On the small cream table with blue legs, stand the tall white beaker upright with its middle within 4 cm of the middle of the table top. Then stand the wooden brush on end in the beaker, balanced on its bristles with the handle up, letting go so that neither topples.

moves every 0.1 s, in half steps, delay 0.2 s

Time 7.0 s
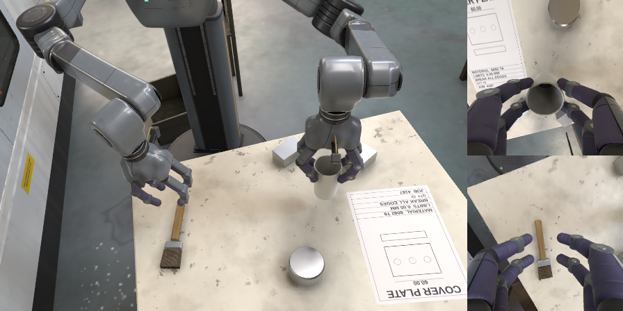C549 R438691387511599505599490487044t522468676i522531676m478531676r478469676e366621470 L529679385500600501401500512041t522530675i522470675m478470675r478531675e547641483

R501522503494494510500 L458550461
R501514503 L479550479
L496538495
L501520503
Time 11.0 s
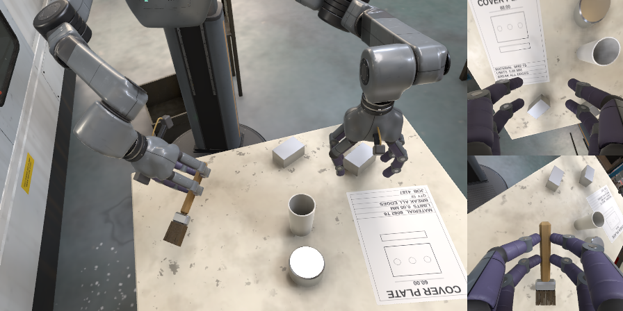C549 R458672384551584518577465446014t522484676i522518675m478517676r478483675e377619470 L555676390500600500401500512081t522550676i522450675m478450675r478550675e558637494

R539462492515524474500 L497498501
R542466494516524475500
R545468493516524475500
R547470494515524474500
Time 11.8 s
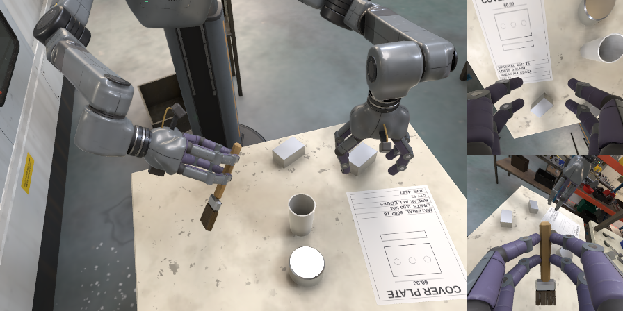C549 R478657381582557510539460417014t522484676i522518675m478517676r478483675e374624470 L556676391500600500401500512081t522550676i522450675m478450675r478550675e558637494

R547480494515524474500
R549484495515524474500
R546488496515524474500
R546490496515524474500
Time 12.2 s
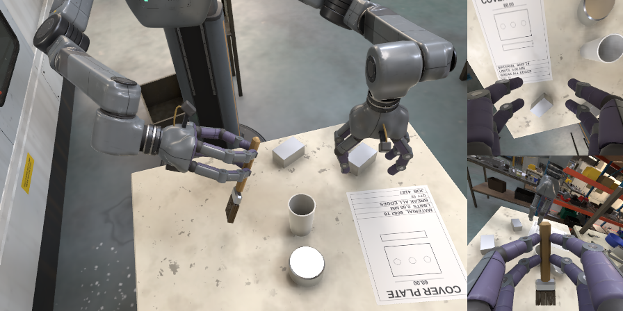C549 R489652379592539500515465407014t522484676i522518675m478517676r478483675e371630471 L556676391500600500401500512081t522550676i522450675m478450675r478550675e558637494

R543492496514524476500
R545496497514524476500
R543500496515524474500e504530509
R543504496516524475500
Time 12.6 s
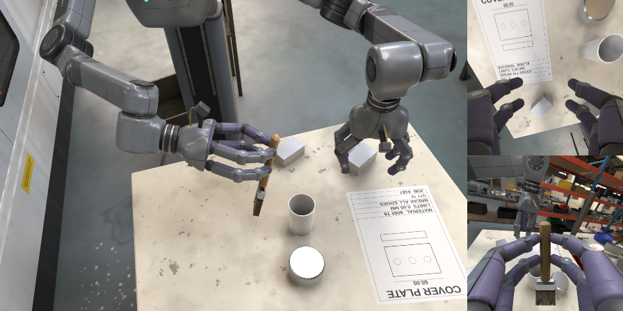C549 R499649377597522486492476403014t522484676i522518675m478517676r478483675e370638473 L556676391500600500401500512081t522550676i522450675m478450675r478550675e558637494

R539506499515524476500
R537508500513522477500
R532510500509514484500
R526508498505510491500
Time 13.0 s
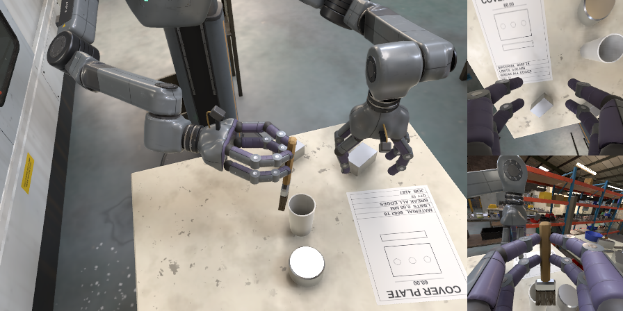C549 R510649376595505468469493405014t522484676i522518675m478517676r478483675e373645475 L556676391500600500401500512081t522550676i522450675m478450675r478550675e558636494

R513506498
hold
hold
hold
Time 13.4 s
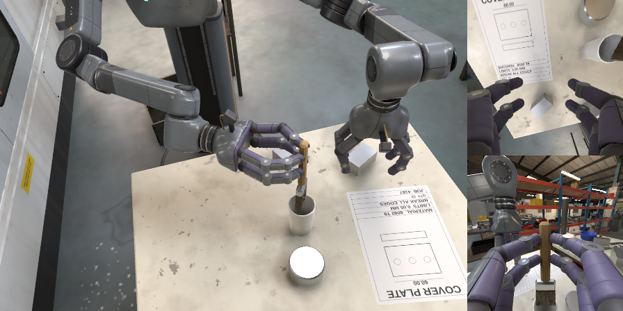C549 R514650375593500462462498407014t522484676i522518675m478517676r478483675e376647476 L556676391500600500401500512081t522550676i522450675m478450675r478550675e558636494

R500498500
hold
R502506501501500498500t500514494i500480492m500480491r500518492
R502516501t500512495i500483493m500482493r500516494
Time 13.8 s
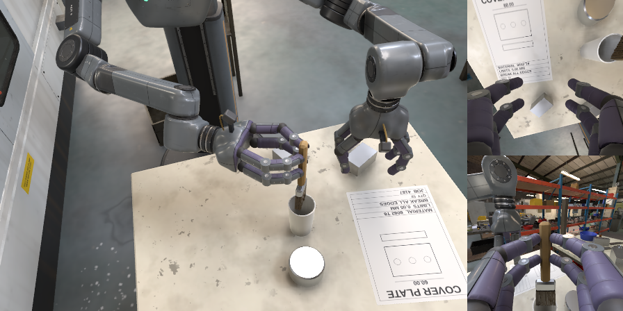C549 R514650375593500462462498407014t522484676i522518675m478517676r478483675e376647476 L556676391500600500401500512081t522550676i522450675m478450675r478550675e558636494

R502524501499500497500t500511495i500484494m500484493r500515494
R502528501t500510496i500485495m500485494r500514495
R500536500i500486495m500486495r500513495
R500548500
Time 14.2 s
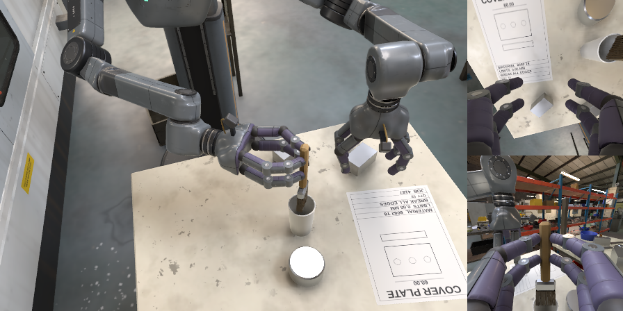C549 R515653375593499463463499407015t522483676i522518675m478517676r478483675e378650478 L556676391500600500401500512081t522550676i522450675m478450675r478550675e558636494

R498558499t500509497i500487495r500512496
R499558502m500487495e519524515
R499550502
R499536502
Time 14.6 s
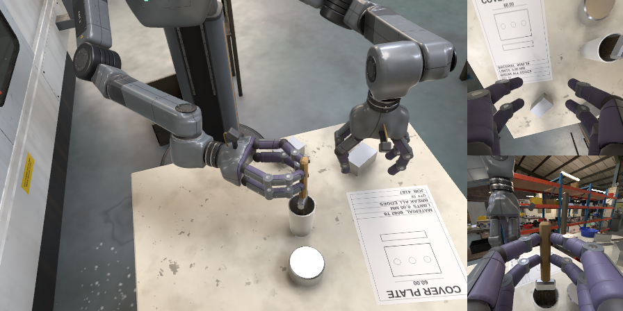C549 R515664375593499463462499407015t522483676i522518676m478517676r478483675e383657481 L556676391500600500401500512081t522550676i522450675m478450675r478550675e558636494

R498540499r500511496
R500530496
R502512497
R497508501
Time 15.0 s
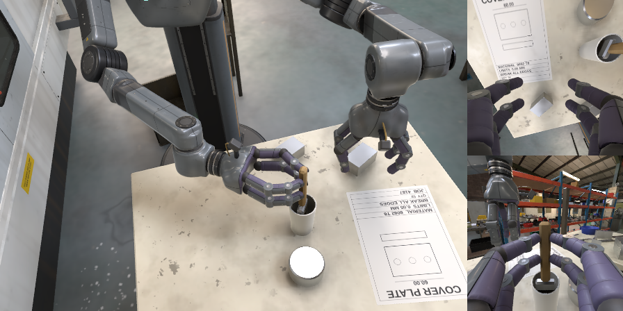C549 R515672375593499462462498407015t522483676i522518676m478517676r478483676e386660484 L556676391500600500401500512081t522550676i522450675m478450675r478550675e558637494

hold
hold
R501508498502500501500
hold
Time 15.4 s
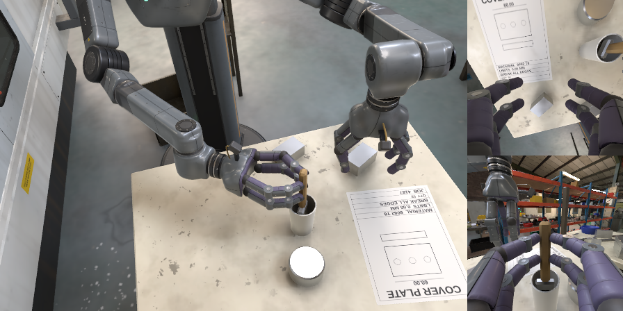C549 R515673375593498462462498407015t522483676i522518676m478517676r478482676e387660484 L556676391500600500401500512081t522550676i522450675m478450675r478550675e558637494

hold
R498506499t500505498i500494498m500494498r500506498
R498504499t501500500i500499500m500499500r500501500
Rt500498500i500501500m500501500r500499500
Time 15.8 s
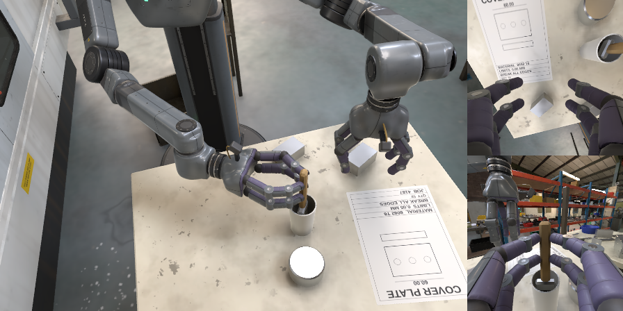C549 R515673375593499462462499407015t522483676i522518676m478517676r478482676e387660484 L556676391500600500401500512081t522550676i522450675m478450675r478550675e558637494

Rt500497500i500502500m500502500r500497500
R500502500t499497500i500504500m500504500r500496500
Rt500492500i500508500m500508500r500492500
Ri500506500r500494500
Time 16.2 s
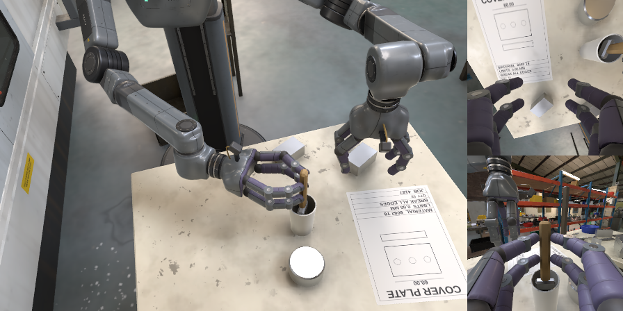C549 R515673375593499462462499407020t523481676i522520676m478519676r478480676e386660484 L556676391500600500401500512081t522550676i522450675m478450675r478550675e558637494

hold
Rt500499500
hold
R497500501t499497500i500504500m500504500r500496500
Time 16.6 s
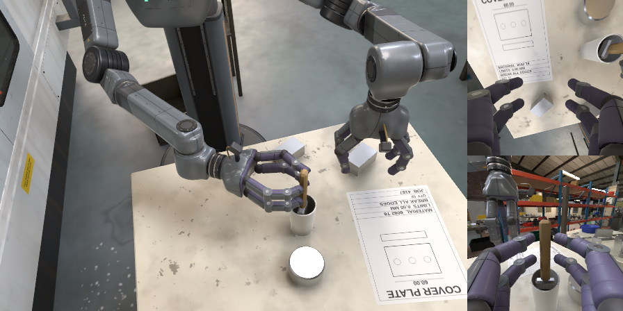C549 R515673375593499462462499407034t523473676i522526676m478527676r478473676e386660484 L556676391500600500401500512081t522550676i522450675m478450675r478550675e558637494

R489498503t499488500i500512500m500512500r500488500
R477496508t500487500i500513500m500513500r500487500
R460494514
R444492522
R429490529
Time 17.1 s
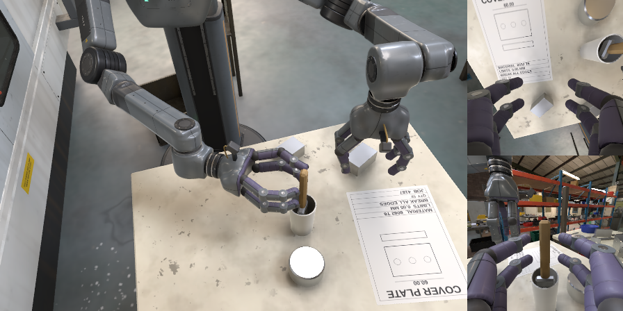C549 R512673376593499462462499407057t522461676i522538676m478538676r478462676e379662484 L556676391500600500401500512081t522550676i522450675m478450675r478550675e558637494

R423490533e400508511
R425490532e408502513
R433490527e424502517
R450492520
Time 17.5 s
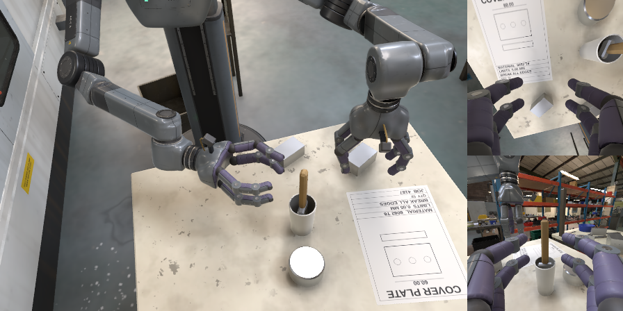C549 R498671382592499462462499408061t522459676i522540676m478540676r478460676e363664485 L556676391500600500401500512081t522550676i522450675m478450675r478550675e558637494

R467494514
R485496506
hold
R502500501
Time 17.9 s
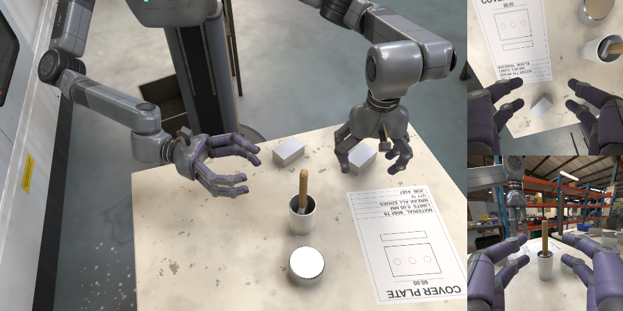C549 R486670386593499462462499407061t522459676i522540676m478540676r478460676e349664488 L556676391500600500401500512081t522550676i522450675m478450675r478550675e558637494

hold
hold
hold
hold
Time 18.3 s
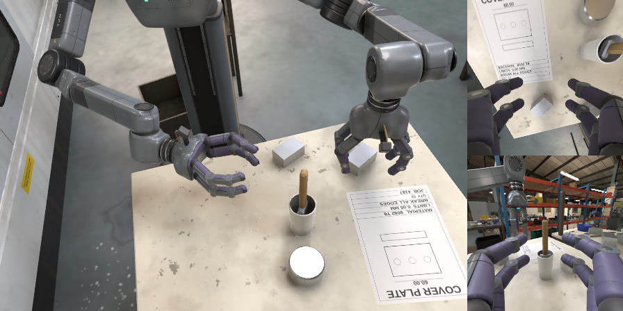C549 R486670387593499462462499407061t522459676i522540676m478540676r478460676e349664489 L556676391500600500401500512081t522550676i522450675m478450675r478550675e558637494

hold
hold
hold
hold
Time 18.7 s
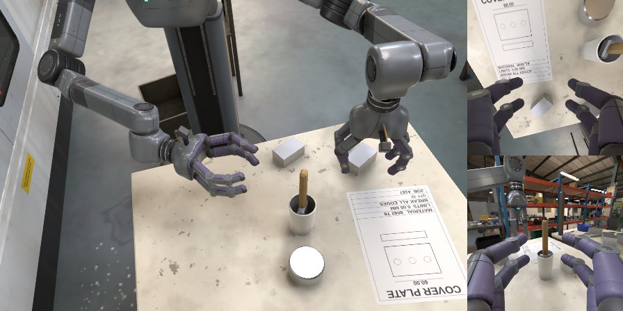C549 R486670387593499462462499407061t522459676i522540676m478540676r478460676e349664489 L556676391500600500401500512081t522550676i522450675m478450675r478550675e558637494

hold
hold
hold
hold
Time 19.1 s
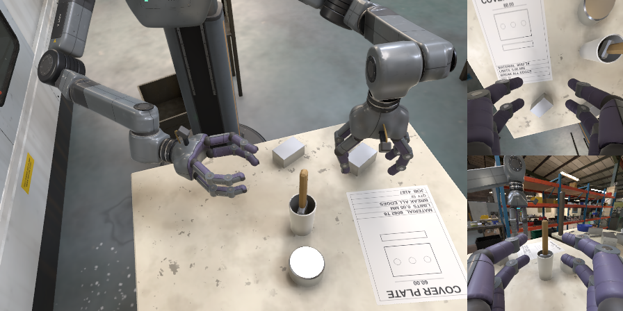C549 R486670387593499462462499407061t522459676i522540676m478540676r478460676e349664489 L556676391500600500401500512081t522550676i522450675m478450675r478550675e558637494

done
